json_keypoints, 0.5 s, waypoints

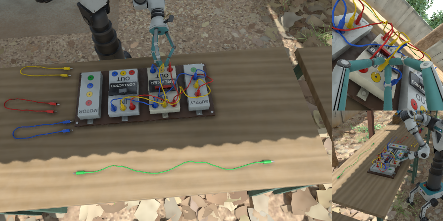R 505 -60 97, 67 -66 -35, -65 -74 17, 8, tips 0 -14 199, 7 5 198, -7 5 198. Base. Camera 918 -498 876, -30 33 -90, 76 65 -2
{"arm": {"points": [424.7, 19.2, 139.1, 513.5, -49.3, 94.2, 495.6, -69.9, 98.9], "thumb": [0.0, -13.7, 199.0], "index": [7.4, 4.9, 197.9], "middle": [-6.7, 4.8, 198.0]}, "base": [0.0, 0.0, 0.000]}

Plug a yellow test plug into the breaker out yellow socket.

{"arm": {"points": [419.2, 11.5, 135.3, 506.3, -58.6, 90.7, 493.7, -73.7, 94.2], "thumb": [0.0, 0.2, 194.1], "index": [3.3, -5.2, 194.8], "middle": [-6.9, -3.3, 196.7]}, "base": [0.1, 0.0, 0.000]}
